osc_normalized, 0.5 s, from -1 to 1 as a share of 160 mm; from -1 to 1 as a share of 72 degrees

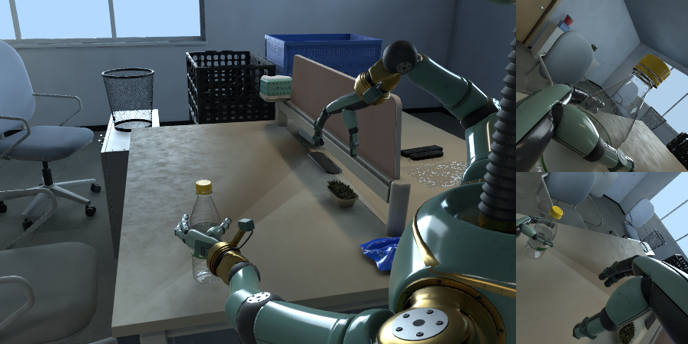R 355 -269 290, 3 1 -100, 98 -20 2, 66, tips 13 1 106, 20 81 106, 5 79 105. L 576 -141 122, 47 -89 0, -89 -47 0, 76, tips 13 5 104, 18 -83 105, 4 -84 105. Camera 42 513 564, 49 -79 -37, -85 -53 0

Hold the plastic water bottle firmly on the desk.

[0.101, 0.242, 0.001, 0.053, -0.045, -0.425, -0.46, 0.001, -0.003, 0.002, 0.006, -0.012, 0.001, 0.000, -0.030, 0.000, 0.001, 0.003, 0.001, 0.000, 0.000, 0.000, -0.40, 0.001, -0.040, 0.003, -0.001, 0.052, 0.002, 0.001, 0.050, 0.000]
